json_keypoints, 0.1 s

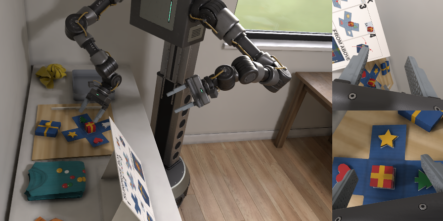R 491 -49 90, 68 1 -74, 1 -100 0, 97. L 471 411 400, 75 -47 -46, 7 -63 77, 56. Base. Camera 1304 975 1040, -68 -48 -56, -65 75 14
{"right": {"points": [409.8, -49.8, 178.3, 490.7, 9.7, 90.3, 491.7, -107.3, 89.9]}, "left": {"points": [380.7, 467.8, 455.1, 474.1, 387.2, 429.8, 468.6, 435.4, 370.9]}, "base": [0.0, 0.0, 0.000]}

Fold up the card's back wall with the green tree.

{"right": {"points": [416.5, -73.4, 187.6, 478.8, -4.5, 91.6, 497.0, -120.1, 91.8]}, "left": {"points": [393.5, 456.6, 426.3, 487.2, 376.1, 402.0, 474.1, 416.2, 338.4]}, "base": [0.1, 0.0, 0.000]}
